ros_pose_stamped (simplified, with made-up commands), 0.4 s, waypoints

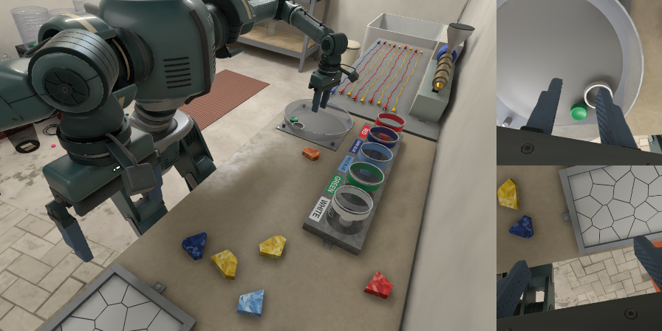R 305 -373 256, 0 0 -100, 1 -100 0, 110. L 321 408 101, 1 0 -100, -28 -96 0, 36. Base. Camera 571 -520 585, -37 68 -64, 85 53 7
right_pose: {position: {x: 0.3050, y: -0.3732, z: 0.2565}, orientation: {x: -1.000, y: -0.004, z: 0.001, w: 0.000}}
right_gripper: {position: 0.1100}
left_pose: {position: {x: 0.3212, y: 0.4076, z: 0.1005}, orientation: {x: -0.990, y: 0.140, z: -0.003, w: 0.001}}
left_gripper: {position: 0.0364}
base: {forward: 0.0000, left: 0.0000, turn_left: 0.000}

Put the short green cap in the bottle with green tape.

left_pose: {position: {x: 0.2385, y: 0.4135, z: 0.0556}, orientation: {x: -0.998, y: 0.070, z: -0.001, w: 0.001}}
base: {forward: 0.0001, left: -0.0002, turn_left: 0.000}
